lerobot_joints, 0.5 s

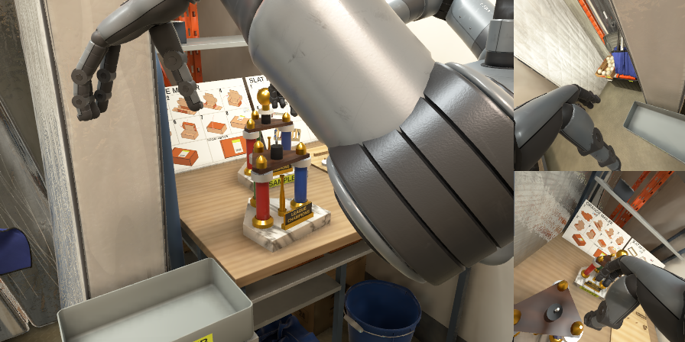R joints 117 56 -91 125 80 -86 110, 512 -10 292, 3 -2 -100, 96 -29 3, 61, tips 16 8 124, 27 85 124, 6 85 124, -13 40 66. L joints 100 147 -60 123 -83 100 -132, 291 442 408, 0 -1 -100, -64 -77 1, 96, tips 17 13 122, 29 -106 123, 6 -107 125, -18 -107 121. Torso joints 603. Base. Camera -162 645 509, 71 -59 -38, -65 -76 -3
{"right_j1.pos": 117.1, "right_j2.pos": 55.5, "right_j3.pos": -90.6, "right_j4.pos": 124.8, "right_j5.pos": 80.3, "right_j6.pos": -86.0, "right_j7.pos": 110.0, "right_grip.pos": 64, "right_thumb_x.pos": 16.4, "right_thumb_y.pos": 7.7, "right_thumb_z.pos": 123.6, "right_index_x.pos": 27.1, "right_index_y.pos": 85.3, "right_index_z.pos": 124.3, "right_middle_x.pos": 5.6, "right_middle_y.pos": 85.0, "right_middle_z.pos": 124.2, "right_ring_x.pos": -13.1, "right_ring_y.pos": 40.1, "right_ring_z.pos": 66.4, "left_j1.pos": 99.8, "left_j2.pos": 146.6, "left_j3.pos": -60.2, "left_j4.pos": 123.4, "left_j5.pos": -83.5, "left_j6.pos": 100.4, "left_j7.pos": -132.4, "left_grip.pos": 100, "left_thumb_x.pos": 16.9, "left_thumb_y.pos": 12.7, "left_thumb_z.pos": 121.9, "left_index_x.pos": 29.1, "left_index_y.pos": -106.0, "left_index_z.pos": 123.5, "left_middle_x.pos": 5.6, "left_middle_y.pos": -106.9, "left_middle_z.pos": 124.6, "left_ring_x.pos": -18.0, "left_ring_y.pos": -107.0, "left_ring_z.pos": 121.0, "t1.pos": 602.9, "forward.pos": 0.0, "left.pos": 0.0, "turn_left.pos": 0.0}

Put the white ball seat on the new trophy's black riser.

{"right_j1.pos": 103.2, "right_j2.pos": 78.0, "right_j3.pos": -99.9, "right_j4.pos": 130.5, "right_j5.pos": 61.7, "right_j6.pos": -59.4, "right_j7.pos": 81.4, "right_grip.pos": 63, "right_thumb_x.pos": 16.5, "right_thumb_y.pos": 8.2, "right_thumb_z.pos": 123.6, "right_index_x.pos": 26.7, "right_index_y.pos": 84.9, "right_index_z.pos": 124.3, "right_middle_x.pos": 5.6, "right_middle_y.pos": 84.7, "right_middle_z.pos": 124.2, "right_ring_x.pos": -13.1, "right_ring_y.pos": 40.1, "right_ring_z.pos": 66.6, "left_j1.pos": 99.8, "left_j2.pos": 146.5, "left_j3.pos": -60.1, "left_j4.pos": 123.4, "left_j5.pos": -83.5, "left_j6.pos": 100.5, "left_j7.pos": -132.4, "left_grip.pos": 100, "left_thumb_x.pos": 16.8, "left_thumb_y.pos": 12.6, "left_thumb_z.pos": 122.0, "left_index_x.pos": 29.1, "left_index_y.pos": -106.0, "left_index_z.pos": 123.5, "left_middle_x.pos": 5.6, "left_middle_y.pos": -106.9, "left_middle_z.pos": 124.6, "left_ring_x.pos": -18.0, "left_ring_y.pos": -107.0, "left_ring_z.pos": 121.0, "t1.pos": 602.6, "forward.pos": 0.0, "left.pos": 0.0, "turn_left.pos": 0.0}
